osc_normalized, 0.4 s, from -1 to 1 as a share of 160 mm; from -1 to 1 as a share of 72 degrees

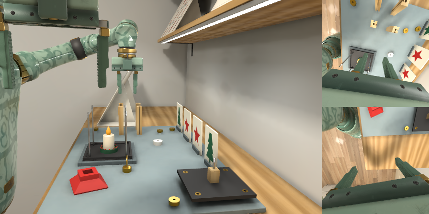R 362 -301 293, -1 1 -100, 98 18 0, 110. L 476 266 208, 0 -1 -100, 100 -1 0, 43. Base. Camera 447 -678 322, 16 97 -18, 99 -16 2

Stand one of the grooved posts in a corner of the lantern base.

[0.000, 0.000, 0.000, 0.000, 0.000, 0.000, -1.00, 0.234, 0.394, -0.215, 0.000, 0.002, 0.006, 0.21, 0.000, 0.000, 0.000]
